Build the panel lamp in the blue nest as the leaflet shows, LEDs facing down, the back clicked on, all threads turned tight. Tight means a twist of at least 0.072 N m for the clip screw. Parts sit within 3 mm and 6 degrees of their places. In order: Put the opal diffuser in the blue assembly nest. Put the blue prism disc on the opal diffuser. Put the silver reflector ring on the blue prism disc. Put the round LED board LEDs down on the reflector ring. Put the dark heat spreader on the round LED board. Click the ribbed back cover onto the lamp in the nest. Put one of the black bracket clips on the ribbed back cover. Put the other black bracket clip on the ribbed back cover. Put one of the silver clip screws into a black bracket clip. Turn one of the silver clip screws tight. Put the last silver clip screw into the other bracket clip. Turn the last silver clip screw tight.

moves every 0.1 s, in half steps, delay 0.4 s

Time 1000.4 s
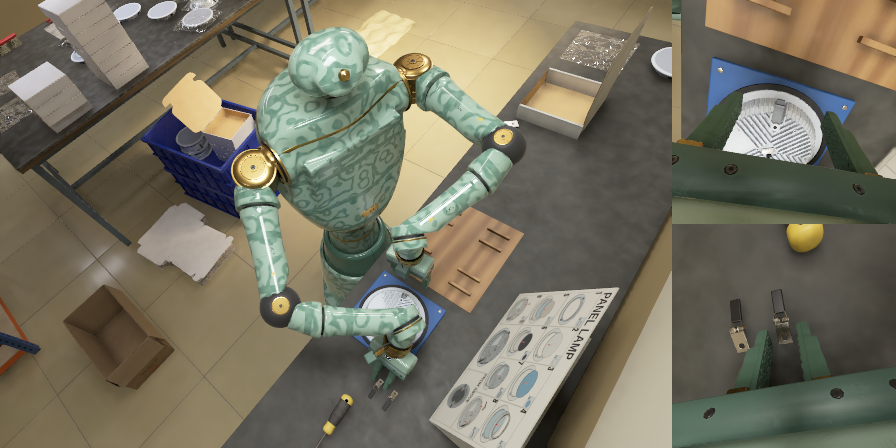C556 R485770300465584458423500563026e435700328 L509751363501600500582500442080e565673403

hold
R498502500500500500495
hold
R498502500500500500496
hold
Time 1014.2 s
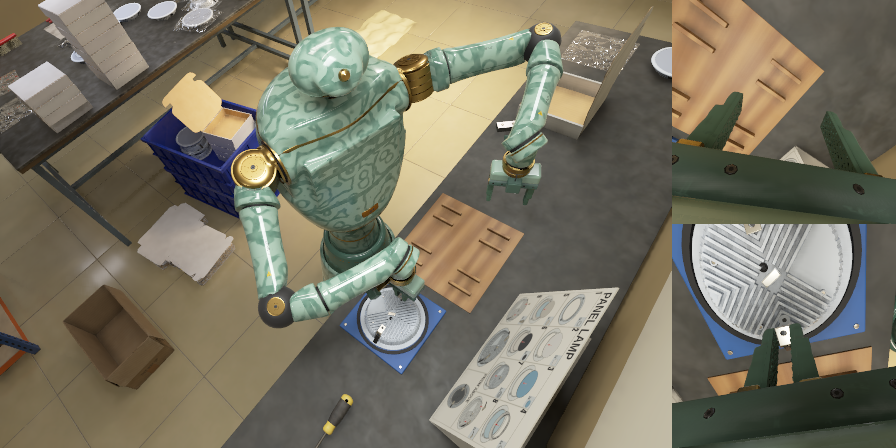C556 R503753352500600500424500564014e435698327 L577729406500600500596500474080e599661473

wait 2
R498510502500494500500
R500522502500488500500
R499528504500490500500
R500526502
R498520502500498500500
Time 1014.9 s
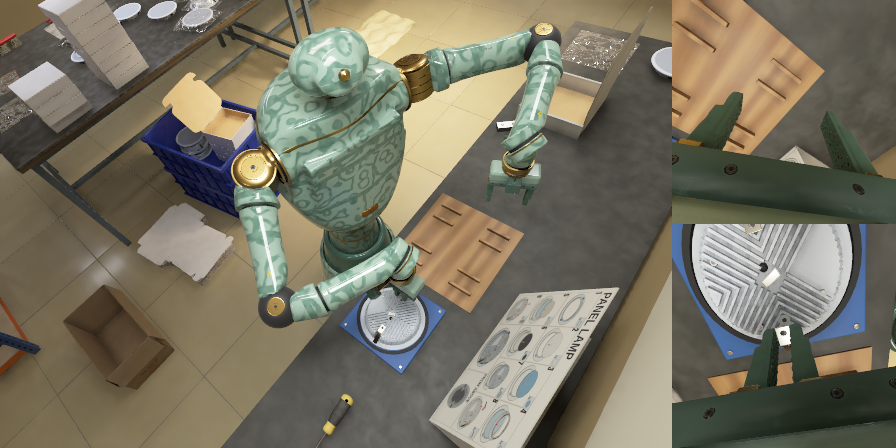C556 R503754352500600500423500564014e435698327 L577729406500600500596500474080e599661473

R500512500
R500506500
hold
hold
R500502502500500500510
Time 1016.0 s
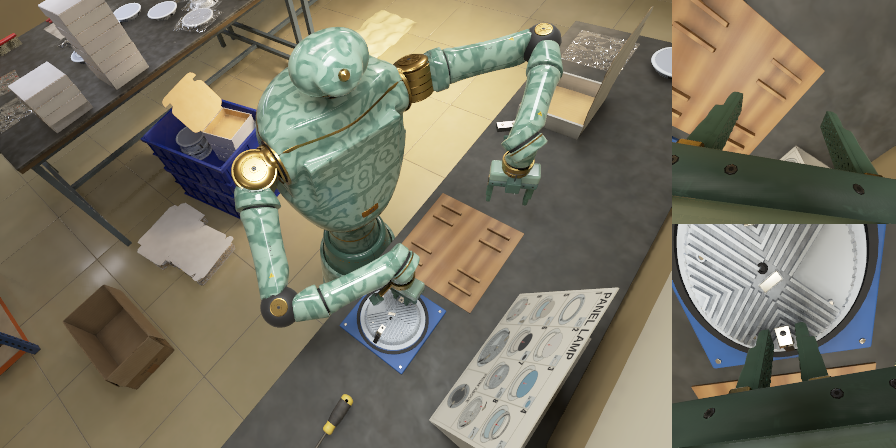C556 R503761353500600500419500559022e435703329 L577729406500600500596500474080e599661473

hold
R498494500
R498486500
R500476500
R500468500
R500466500
R500472502
R500482502
R500492500
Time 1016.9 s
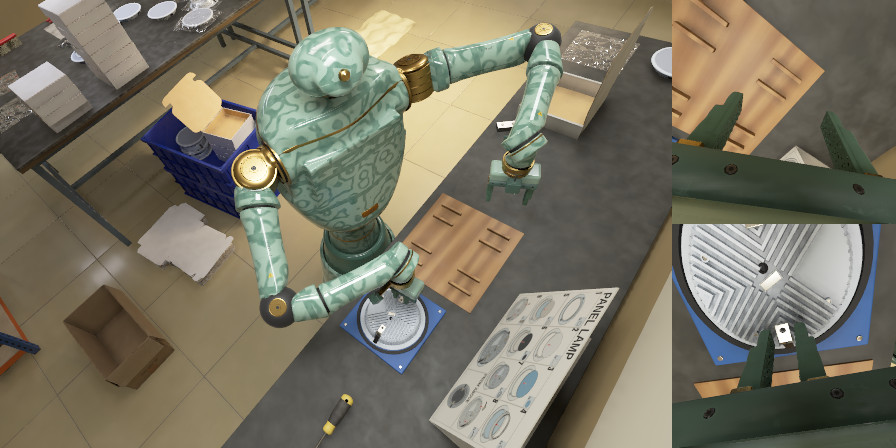C556 R503758353500600500419500559022e435702328 L577729406500600500596500474080e599661473

hold
hold
hold
R513490505500490500497
R529482509500478500497
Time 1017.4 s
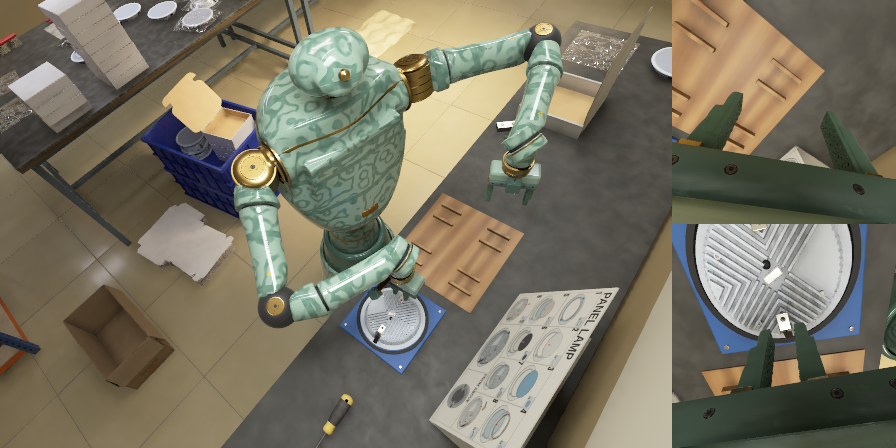C556 R503752353500600500419500559022e435697327 L577729406500600500596500474080e599661473

R552480514500460500500
R576480519500444500500e572506525
R595482524500428500500
R602486529500420500500
R596492528498424498500
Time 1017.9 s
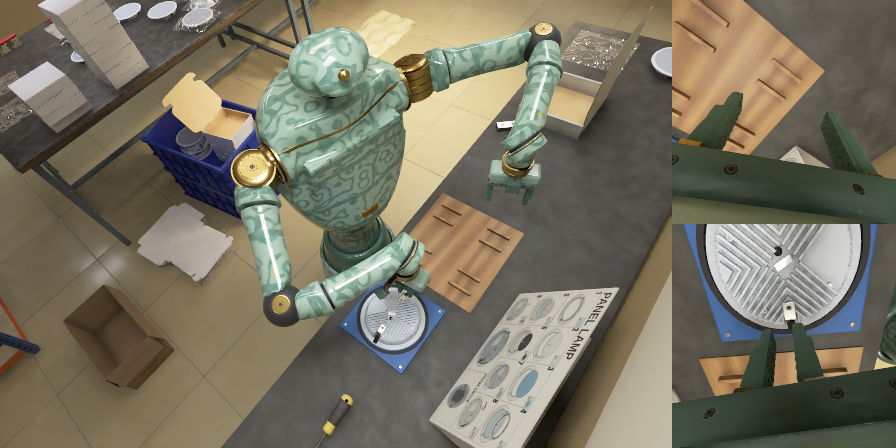C556 R507750354500600500413500549019e439696327 L577729406500600500596500474080e599661473

R585498523498434498500
R558506515500454498500
R537508508500472498500
R516506504498486498500
R504502501
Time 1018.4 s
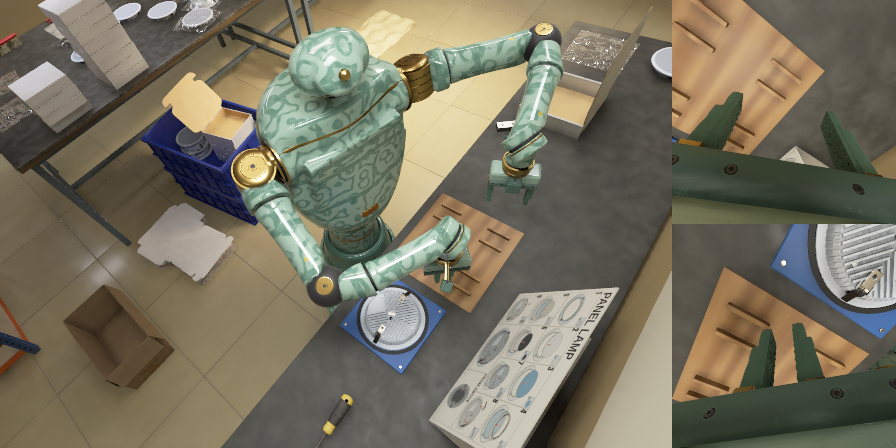C556 R533746360499600500401499484019e462698337 L577729406500600500596500474080e599661473

hold
hold
B500501501
B499504503
B497508506
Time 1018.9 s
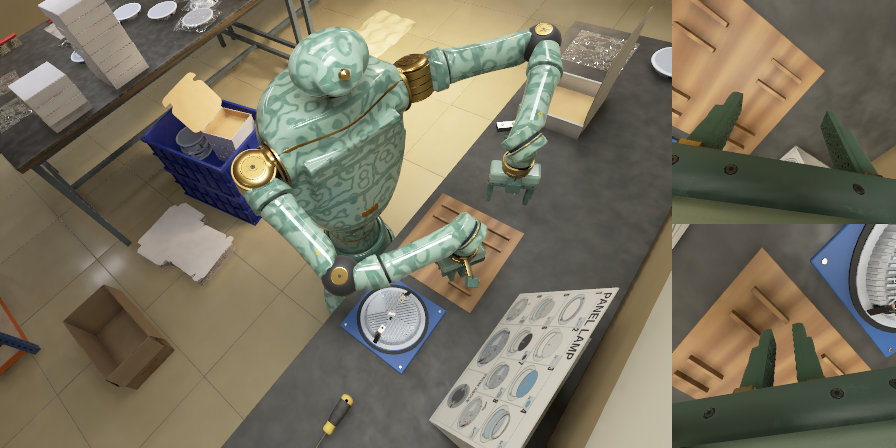C556 R540748362500600500406500466019e470699344 L577729406500600500596500474080e599661473

B496513509
B494518513
B493522516
B492526518
B490529521
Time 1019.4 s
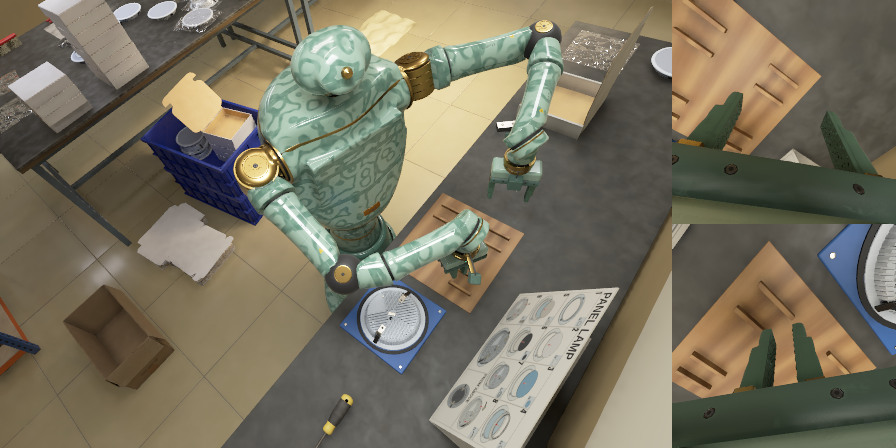C556 R542748365500600500406500465019e472699345 L579729409500600501597500475080e600661475

B489533524
B488536526
B487539528
B486541530
B485543532
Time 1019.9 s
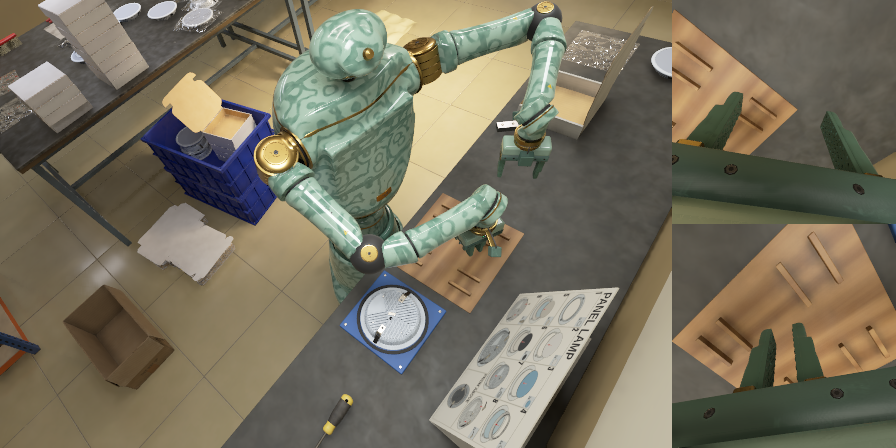C556 R556748382500600500409500459019e486699357 L589729429500600501598500482080e606661495

B485544533
B484546533
B484547533
B484547534
B484546534
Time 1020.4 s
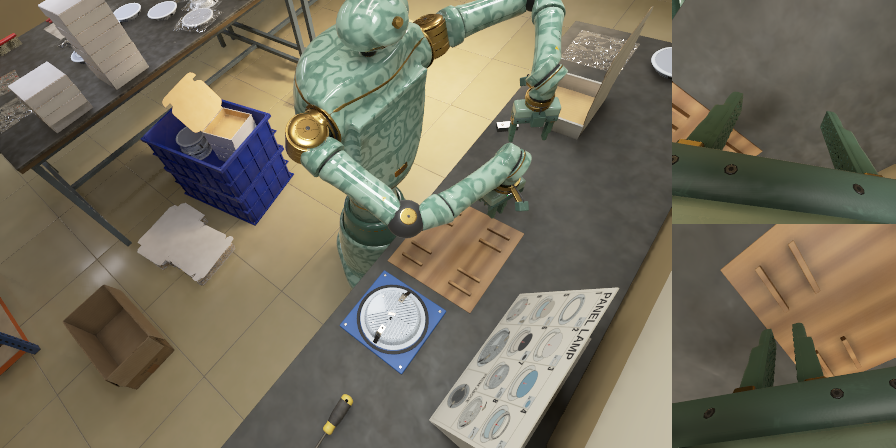C556 R576748413500600500414500449019e509699378 L604729463500600501600500493080e613661529

B484546534
B485545533
B485544532
B485542530
B486539529
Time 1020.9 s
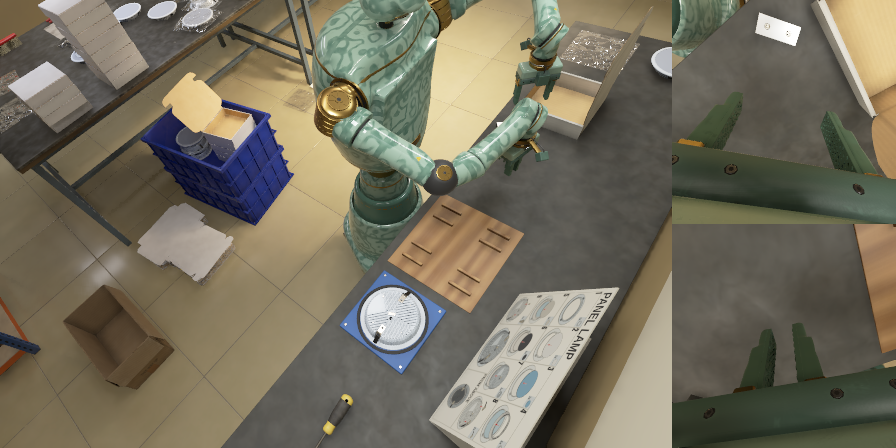C556 R595748450500600500422500438019e532699407 L616729503500600500600500506080e616661570

B488537527
B489533524
B490531522
B491527519
B492523517
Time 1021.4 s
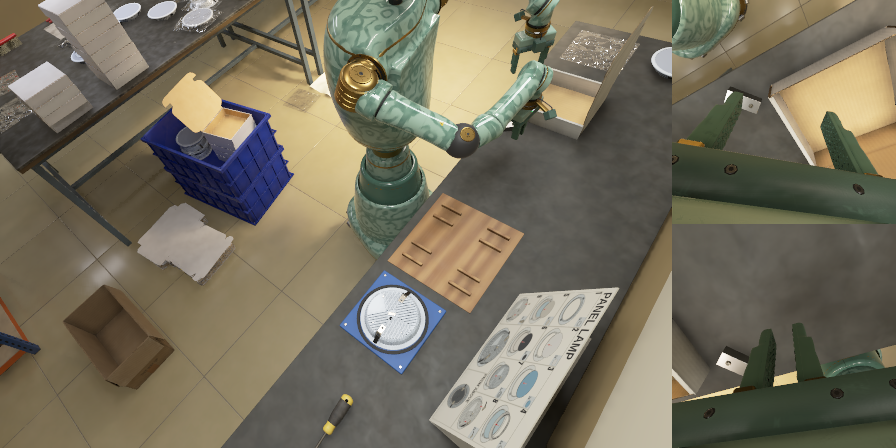C556 R607748485500600500429500429019e550699436 L622729540500600500598500517080e614661607

B494518514
B496514510
B497510507
B498505504
hold
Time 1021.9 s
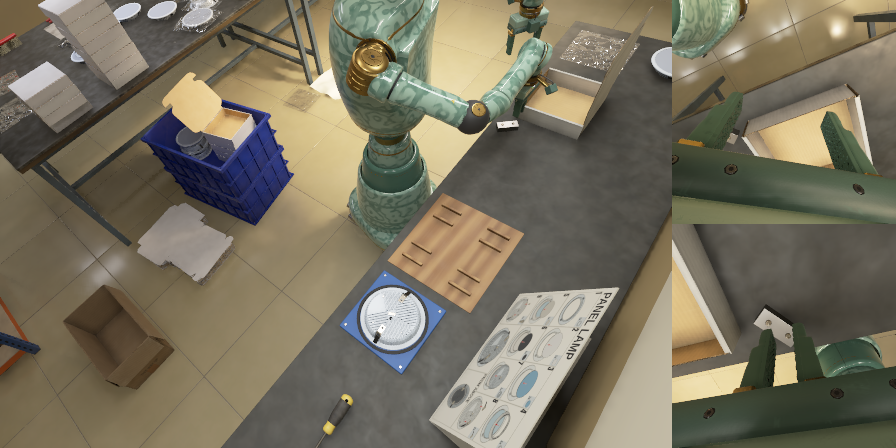C556 R613748508500600500435500424019e560699456 L623729565500600500597500525080e610661632

hold
hold
R500500502
hold
hold
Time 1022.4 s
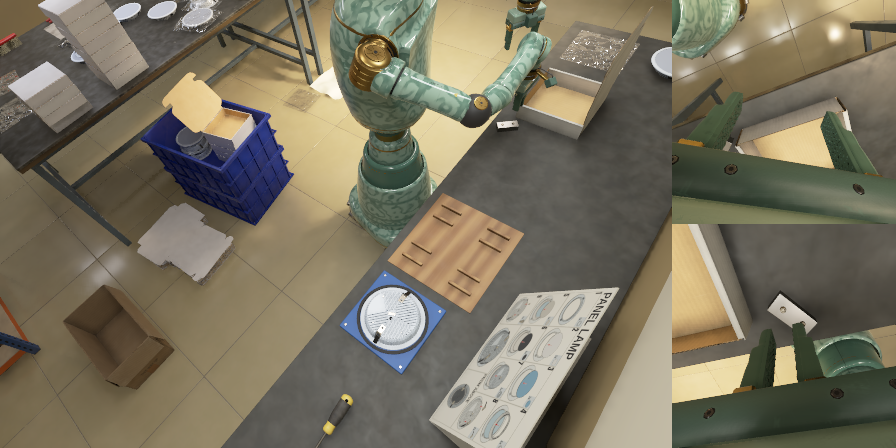C556 R614748514500600500436500423019e563699462 L623729570500600501596500526080e609661639

hold
R500518502
R500538502
R500556502
R500566502
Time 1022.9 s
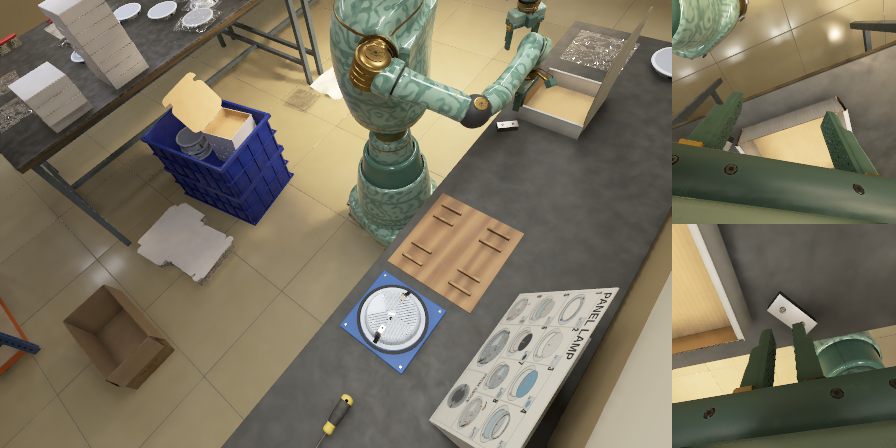C556 R614748514500600500436500423019e563699462 L623729570500600501596500526080e609661639

R498560502
R498546500
R498528500
R498518500
R500508502
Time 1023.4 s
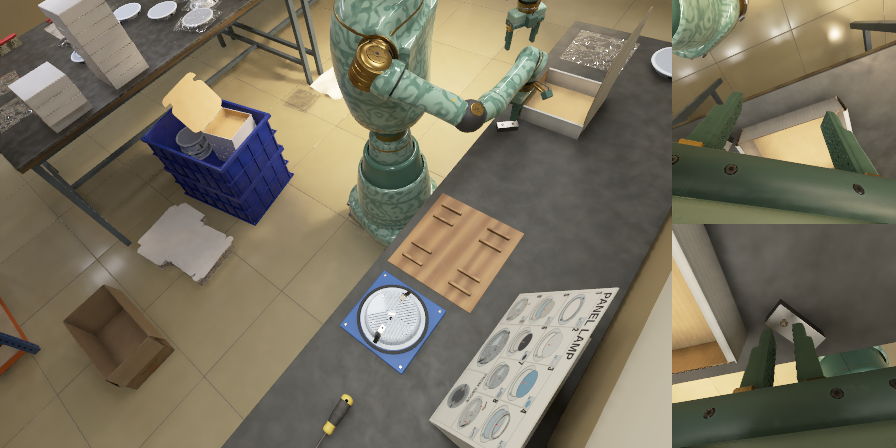C556 R614761514500600500436500423019e561706465 L623729570500600501596500526080e609661639

R500506500500502500500
hold
hold
R498504500
R498502500
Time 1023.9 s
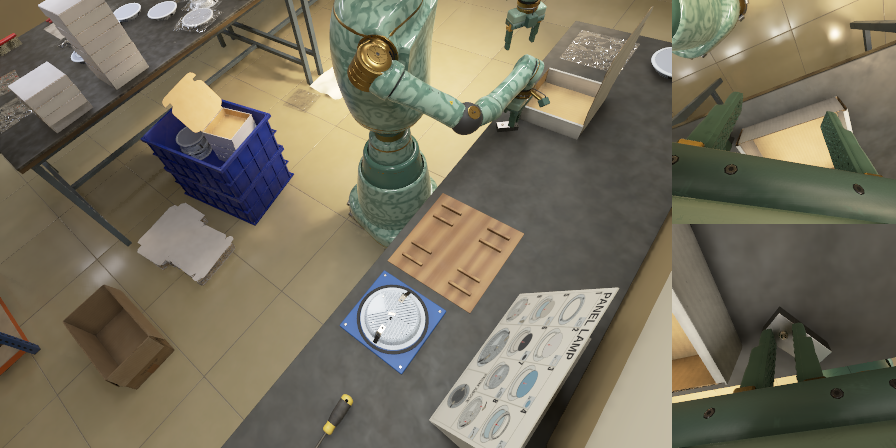C556 R614766514500600500436500423018e559709466 L623729570500600501596500526080e609661639

hold
hold
R498502500500500500494
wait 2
R500502498500500500496
hold
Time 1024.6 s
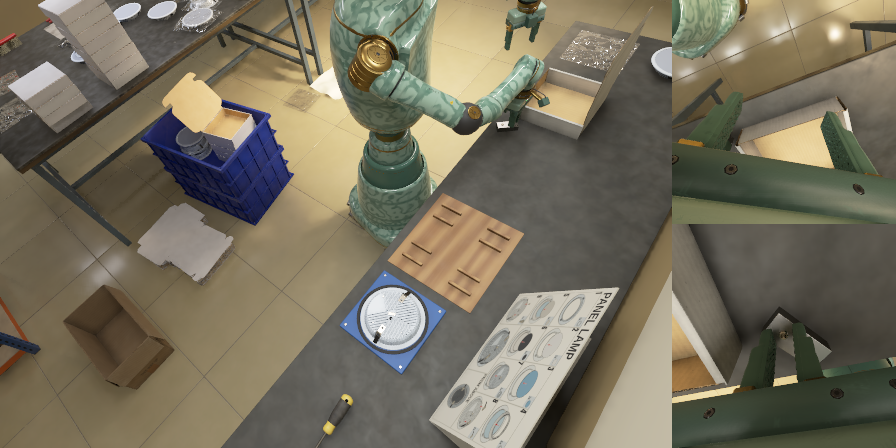C556 R614766514500600500436500424019e559709466 L623729570500600501596500526080e609661639

R498502498498500500497
hold
hold
hold
hold
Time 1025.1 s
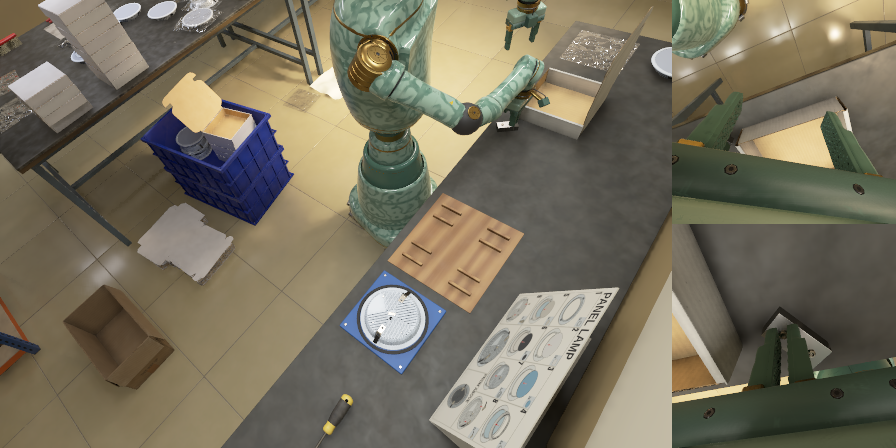C556 R614766514500600500436500423009e559709466 L623729570500600501596500526080e609661639

R498490500
R500476500
R500452500
R494436492
R470446458502504500500
R446462420502508502500
R431476398500510502500
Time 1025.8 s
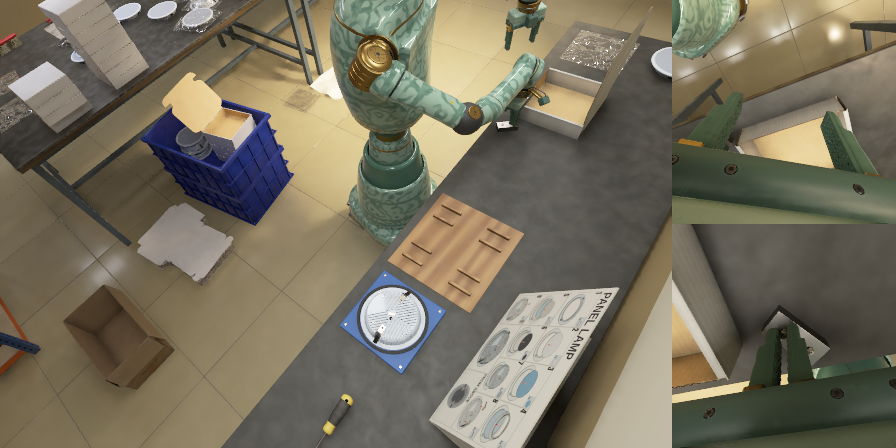C556 R614764514500600500436500423008e560708466 L623729570500600501596500526080e609661639

R428484393500510502500
R426492393500510502500e422496400
R426494393500510502500e414496409
R424494391500510502500e406490415
R424494391499510504500e399486422
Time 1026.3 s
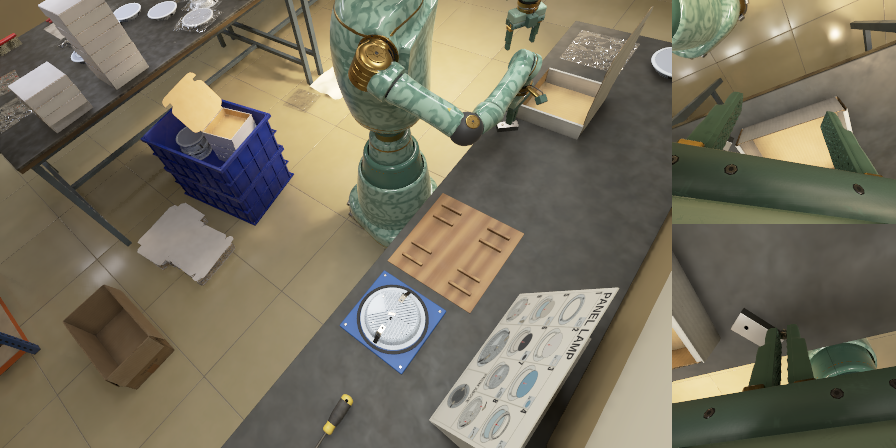C556 R604752500501600500432501427008e554703447 L623729570500600500596500526080e609661639

R426496393500510502500
R426496393500510502500
R426496391500510502500
R424498391500510502500
R426498393500510502500
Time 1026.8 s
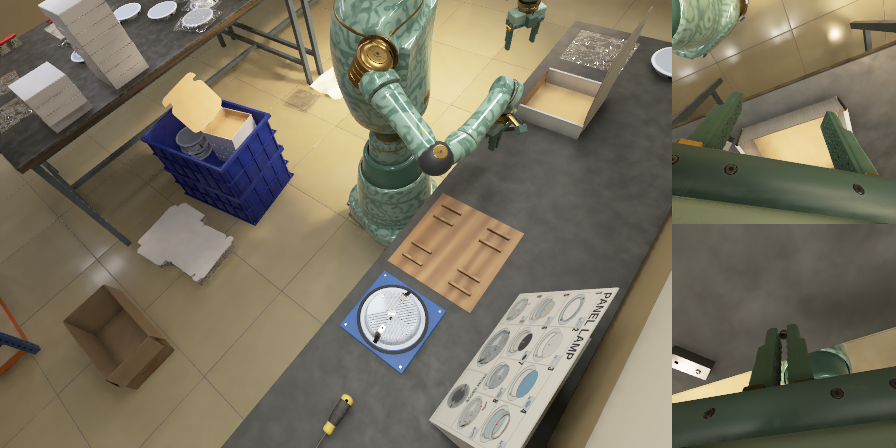C556 R582750468501600500425501434008e523700419 L623729570500600500596500526080e609661639

R426496391500510502500
R426498393500510502500
R426498393500510500500
R428498393500510500500
R428498393500510500500
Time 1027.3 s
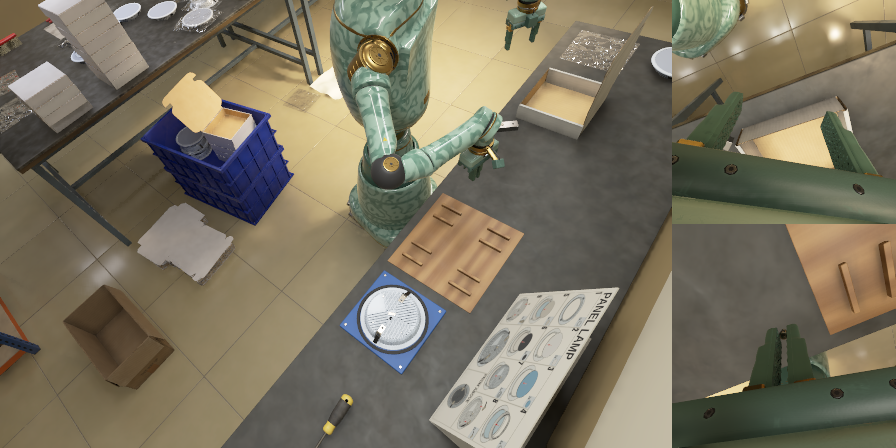C556 R564749442501600500420500441008e498692411 L623729570500600500596500526080e609661639

R426498393498510500500
R426498391498508502500
R428500393500508502500
R428502393500510500500
R428502393498510500500
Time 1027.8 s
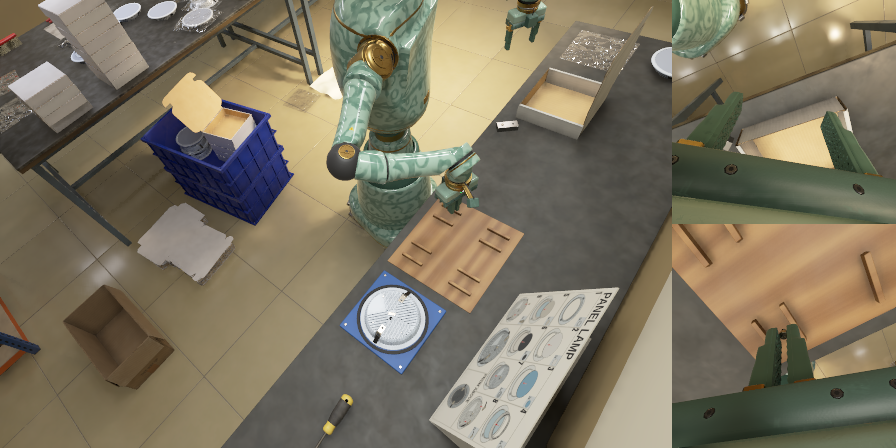C556 R544749413500600501414501448008e473677411 L623729570500600500596500526080e609661639

R426502393498510500500
R428502393498510500500
R427504395500510500500
R433508405500508502500
R443510417498508502500
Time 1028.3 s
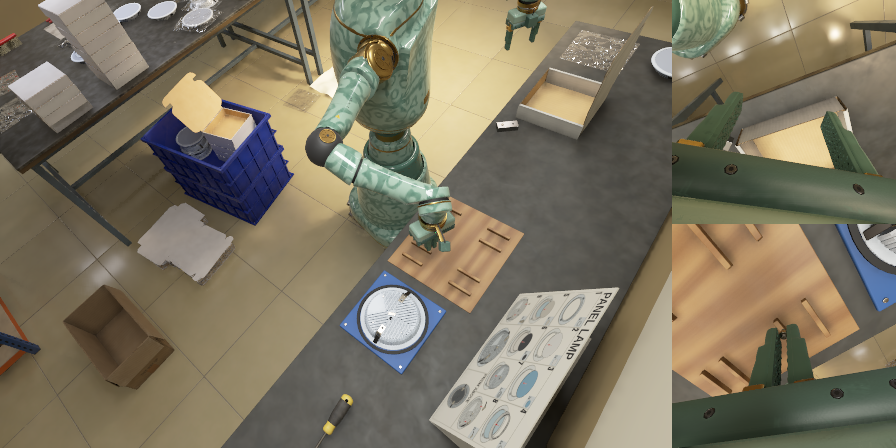C556 R524750383500600500410500456008e464668413 L623729570500600500596500526080e609661639

R460512440498506502500
R476512462
R489508483
hold
R500500502
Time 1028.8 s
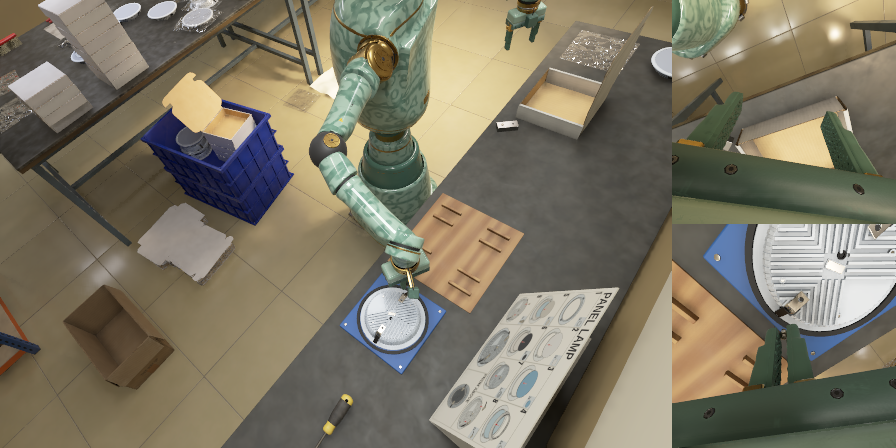C556 R506751356500600501407501464008e467671412 L623729570500600501596500526080e609661639

hold
R502502500
R505514503500502500500
R506526508
R505526507
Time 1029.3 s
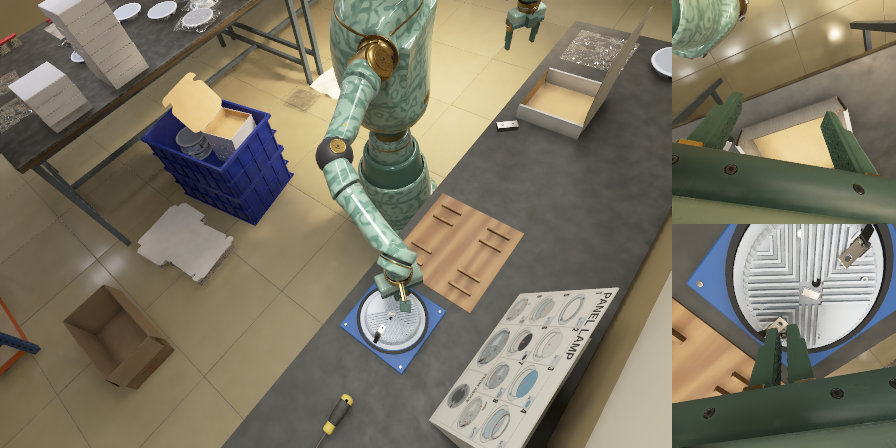C556 R502753351500600500406500465008e469674412 L623729570500600501596500526080e609661639

R502518502
R498512500
R498508500
R500506500
R500506500
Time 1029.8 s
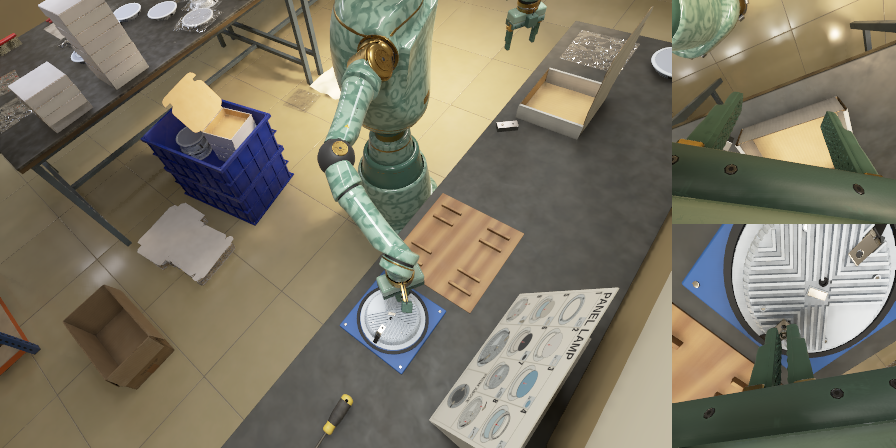C556 R503758352500600500406500466008e470676411 L623729570500600501596500526080e609661639

R500504500
hold
hold
R500500500500534500500
R500500500498570498500
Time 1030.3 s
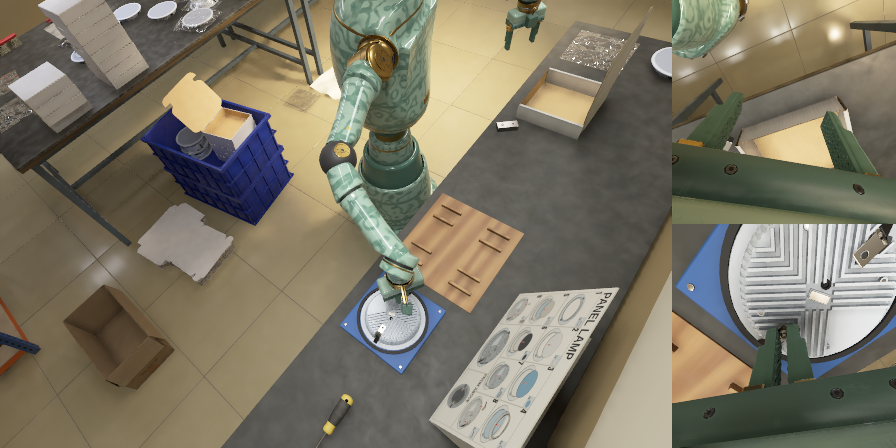C556 R503760352500600500406500466008e471678411 L623729570500600501596500526080e609661639

R500500500498594498500
R500500500500606500500
R500500500500612500500
R500500500500616500500
R500500500500616498500
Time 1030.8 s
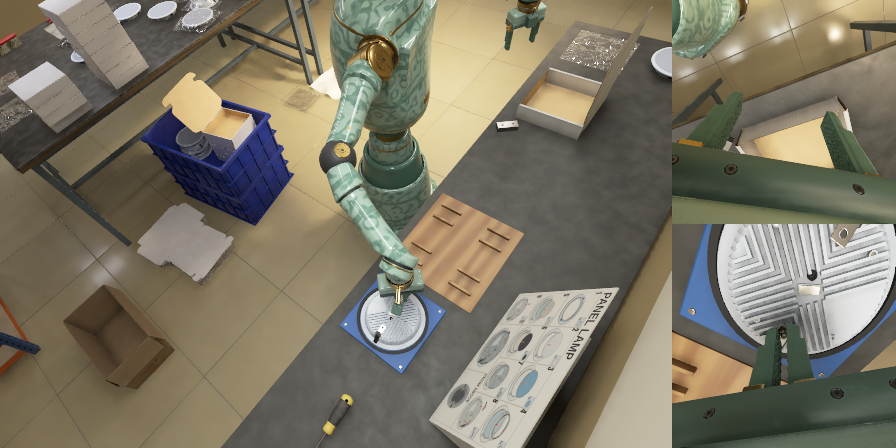C556 R503760352500600500400500501008e471677411 L623729570500600501596500526080e609661639

R500502502498614498500
R498502502498614500500
R498502502500616500500
R500502502500616500500
R500502502500616498500
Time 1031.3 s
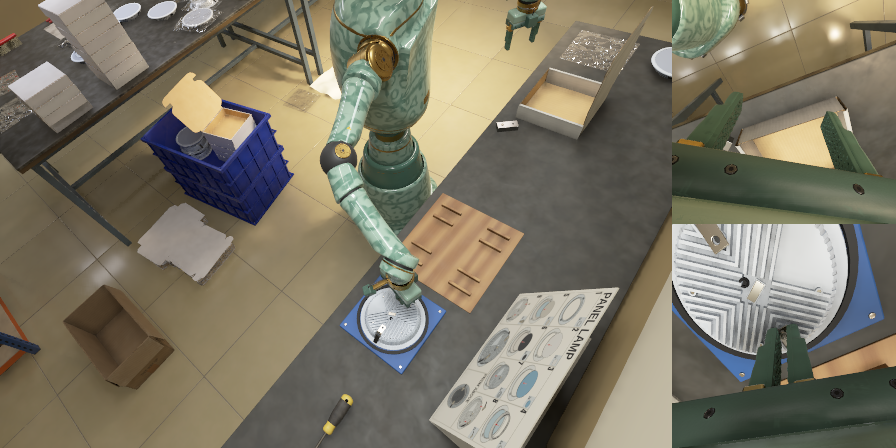C556 R503760352501600500462501593008e471678411 L623729570500600501596500526080e609661639

R500502502500616498500
R500502502500614498500
R500502502500614500500
R499502504500614498500
R499502504500616498500
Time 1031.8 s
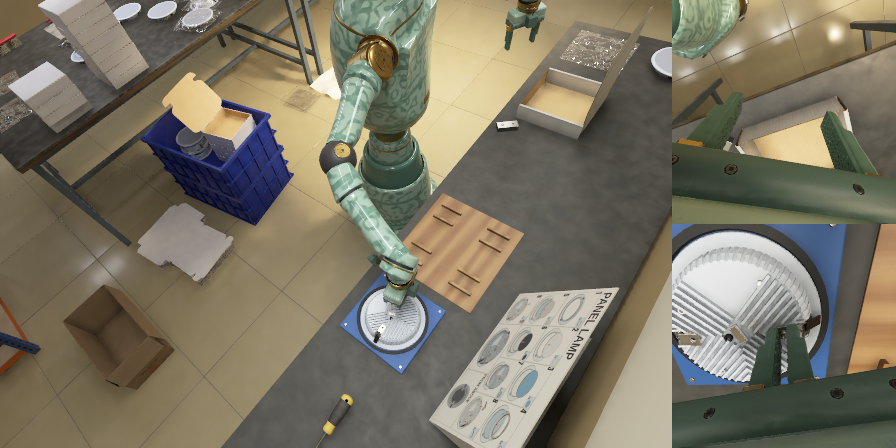C556 R503760352500600499565500576008e471678411 L623729570500600501596500526080e609661639

R499502504500616498500
R500502502500614498500
R500502502500616498500
R500502502500616498500
R502502502500616498500
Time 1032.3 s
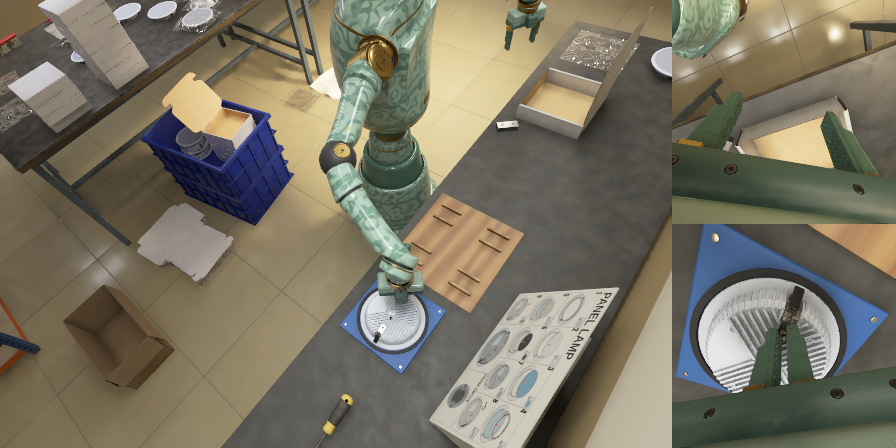C556 R503760352500600499599500488008e471677411 L623729570500600501596500526080e609661639

R502502502500616498500
R502502502500612498500
R500502502500602498500
R500502502500582500500
R500502502500546500500
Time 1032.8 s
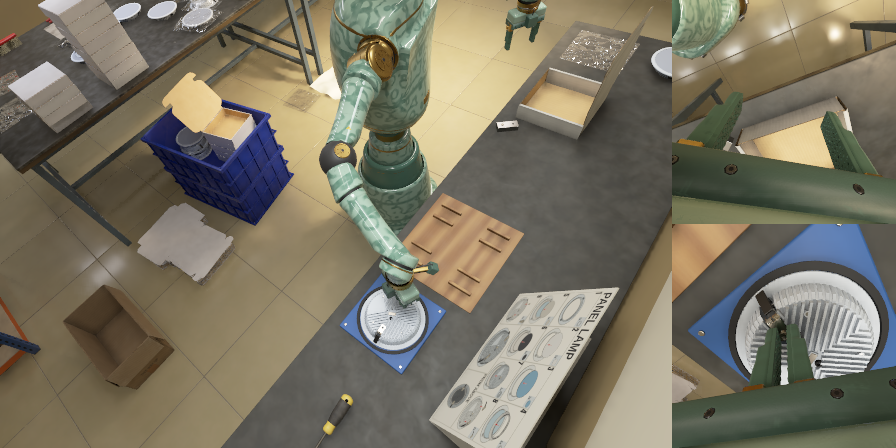C556 R503760352500600500536500407008e471678411 L623729570500600501596500526080e609661639

R502502502500516500500
hold
hold
R500502500500498500506
hold
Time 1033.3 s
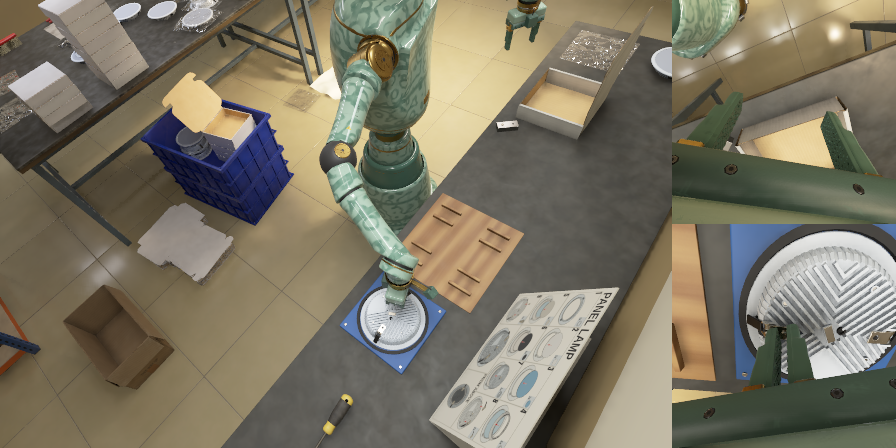C556 R503760352500600500466500406008e471678411 L623729570500600501596500526080e609661639

R500500500500494500500
R500498502500468500500
R500498502500436500500
R500498500502412500500
R500500500502398500500
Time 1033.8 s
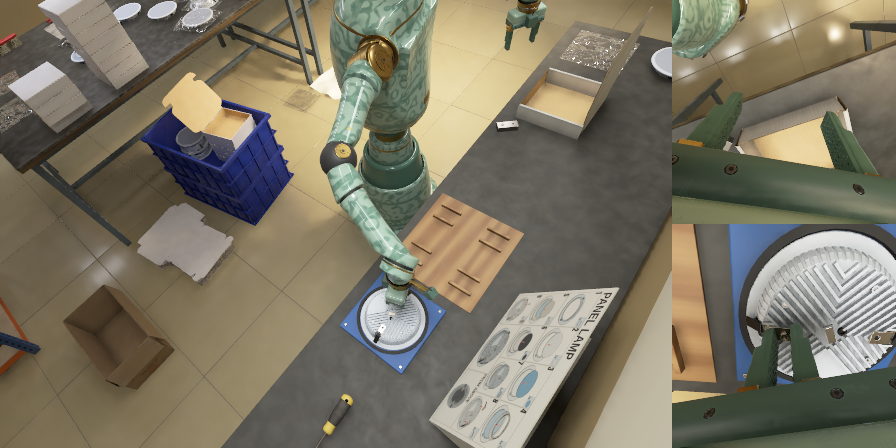C556 R503761352500600500466500406014e471678411 L623729570500600501596500526080e609661639

R500500500500392500500
R498498500500394500500
R498498500500392500500
R500500500500392502500
R500500500500392502500
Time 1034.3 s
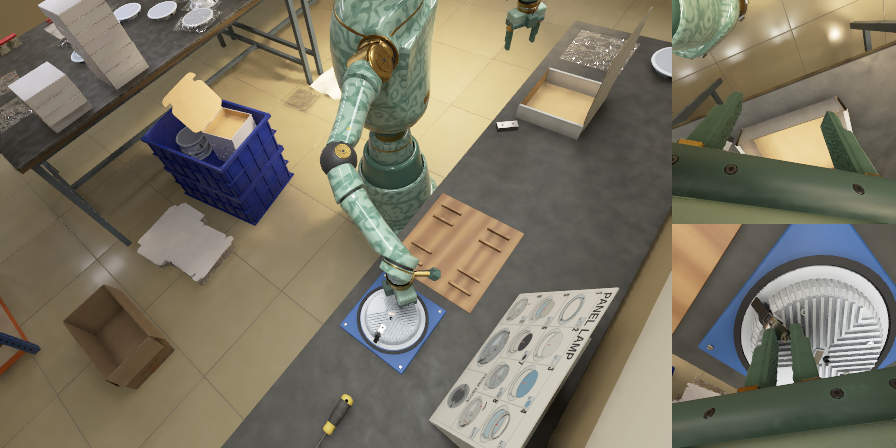C556 R503761352500600500536500407014e471678411 L623729570500600501596500526080e609661639

R500498502502390500500
R500498502502392500500
R500500500500392502500
R500500500500392502500
R500498500502392500500
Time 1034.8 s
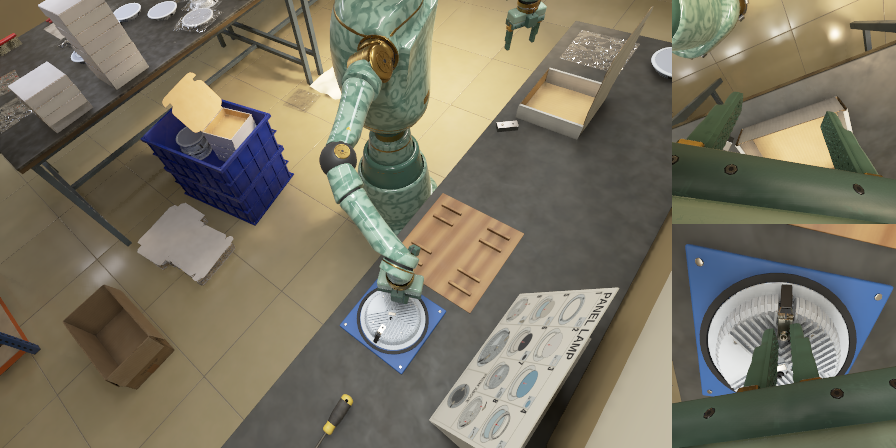C556 R503761352500600500598500483014e471678411 L623729570500600501596500526080e609661639

R500498500502392500500
R500498500500392500500
R500500502500390500500
R498500502500392500500
R500498500500394500500
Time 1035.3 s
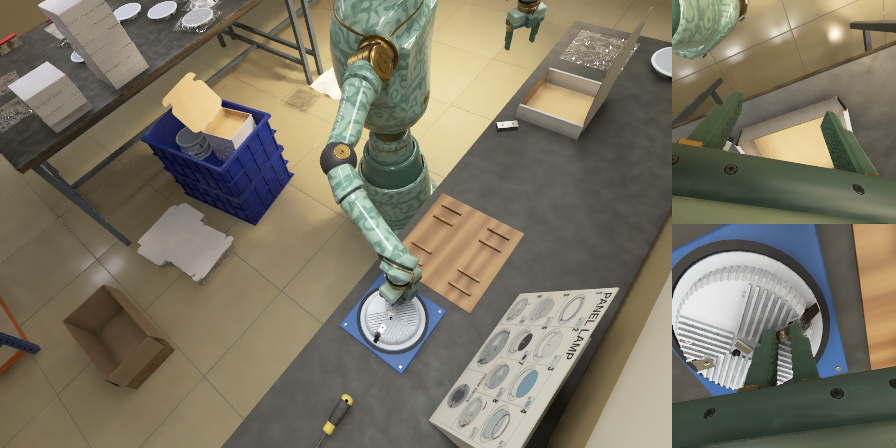C556 R503761352500600500566500575014e471679411 L623729570500600501596500526080e609661639

R500498500500392502500
R500500500500392502500
R500500500500392500500
R498498500500392500500
R498498500500392500500
